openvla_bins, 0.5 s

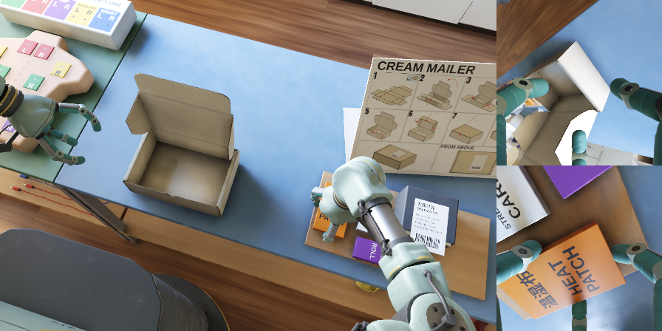R 200 124 923, -1 40 92, -98 18 -9, 79, tips 0 -52 147, 39 22 146, -40 23 146. L -366 -51 846, 56 43 71, -76 -8 64, 73, tips 0 45 147, 39 -22 147, -39 -22 147. Base. Camera 921, 1 -40 -92

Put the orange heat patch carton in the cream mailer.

128 120 109 128 128 128 116 128 128 128 128 128 128 128 128 128 128 128 128 128 128 128 133 128 128 128 128 128 128 128 128 128 128 128 128
